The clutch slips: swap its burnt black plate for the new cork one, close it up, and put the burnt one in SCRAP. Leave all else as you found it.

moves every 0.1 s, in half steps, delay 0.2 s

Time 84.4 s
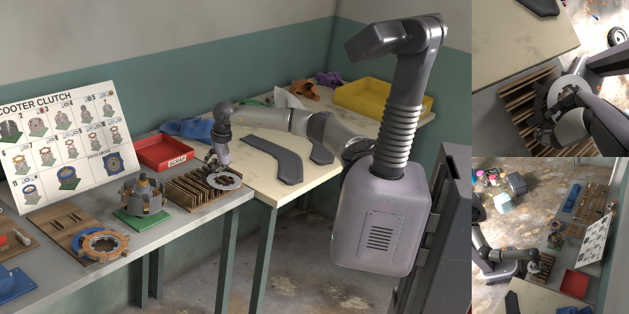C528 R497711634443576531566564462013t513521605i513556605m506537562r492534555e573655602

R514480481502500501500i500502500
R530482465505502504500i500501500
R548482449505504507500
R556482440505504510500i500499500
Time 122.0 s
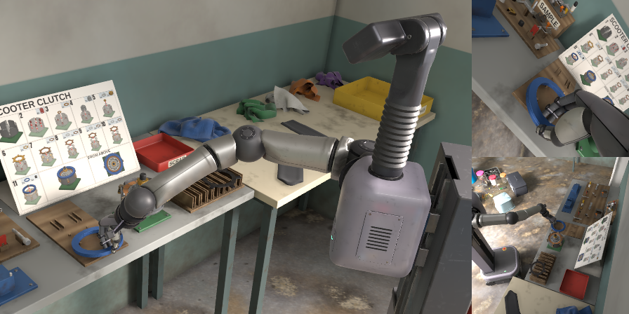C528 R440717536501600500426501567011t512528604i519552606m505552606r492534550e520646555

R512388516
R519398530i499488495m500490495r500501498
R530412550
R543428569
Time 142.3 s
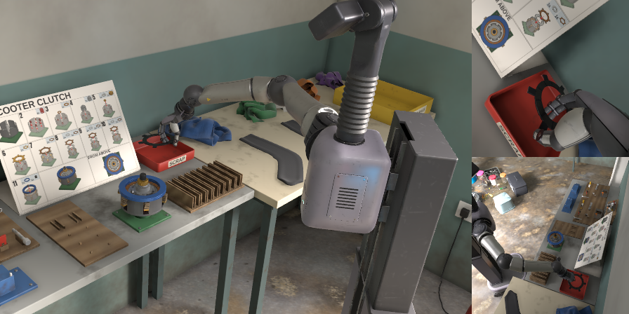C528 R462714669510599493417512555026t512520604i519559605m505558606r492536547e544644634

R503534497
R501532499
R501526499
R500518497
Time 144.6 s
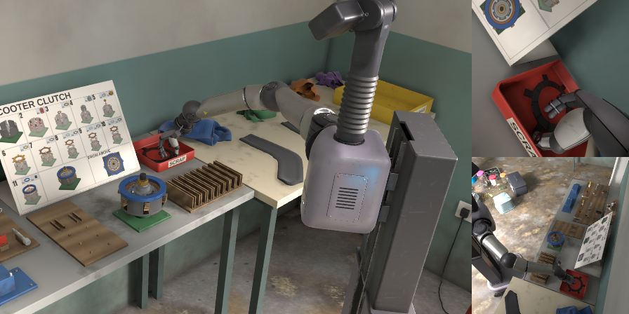C528 R462723669510599493417512555036t512515604i519565606m505563606r492536547e541647633

R502416496503500503500t500501501m500499500
R503400497504500504500t500502500r500499504
R504390496505500506500r500499504
R507386493505500506500r500499504
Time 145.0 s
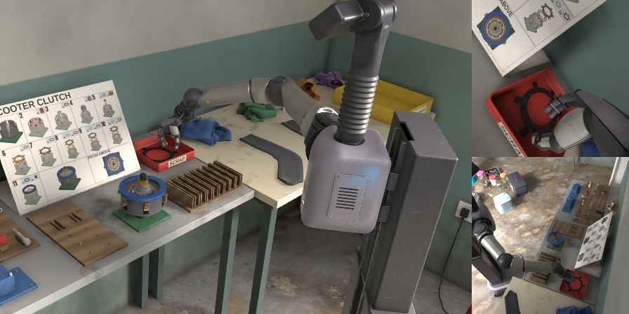C528 R462710669508599494417510555036t512515605i519563606m505563605r492535551e545643635

R512388487504500507500
R527394476505500509500
R539406465505500509500r500500501
R539426465505500506500
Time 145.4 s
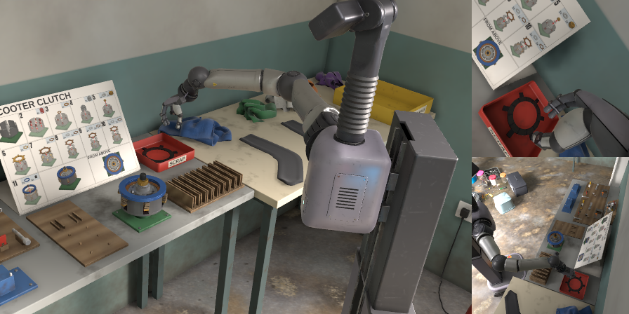C528 R463691668504600497417505555034t512516604i519563606m505563605r492534555e552640637

R530446473504500504500
R517470482
hold
hold
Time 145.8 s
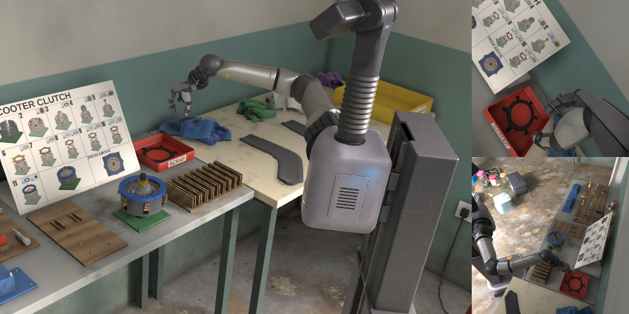C528 R469678663500600500417500555034t512516604i519563606m505563605r492534555e562642639

hold
hold
hold
hold
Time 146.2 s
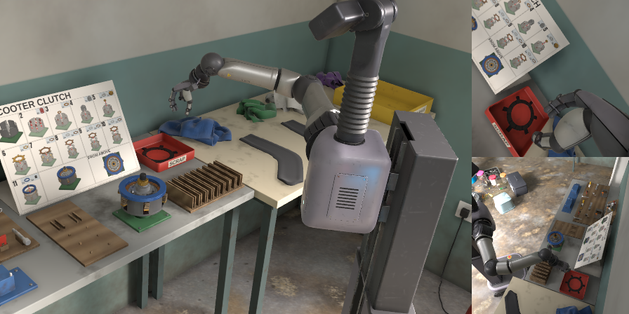C528 R470677662500600500417500555034t512516604i519563606m505563605r492534555e564642639

hold
hold
hold
hold
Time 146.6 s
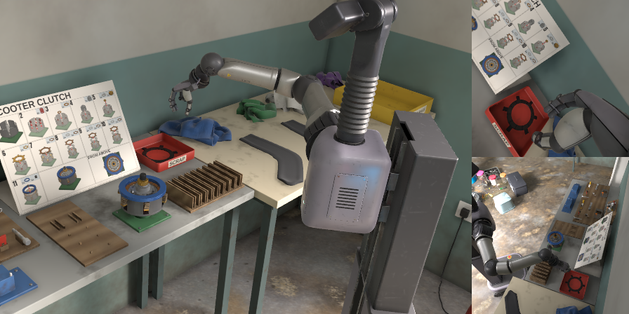C528 R470678662500600500417500555034t512516604i519563606m505563605r492534555e564642639

done
